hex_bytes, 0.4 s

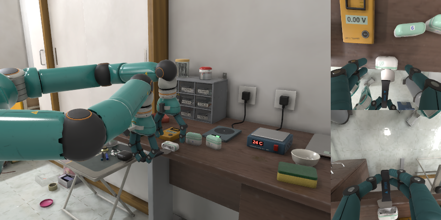R -68 347 733, 2 100 9, -78 -4 62, 13, tips 0 -17 145, 12 13 146, -12 14 146. L 16 314 842, 6 99 9, 79 1 -62, 84, tips 0 51 146, 12 -49 147, -12 -49 147. Camera 365, 0 25 97, 100 0 0

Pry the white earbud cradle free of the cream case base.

800800800800800800FFA8008008008008008008008008007E880C9547F67C77FF552800800800800800800800800800
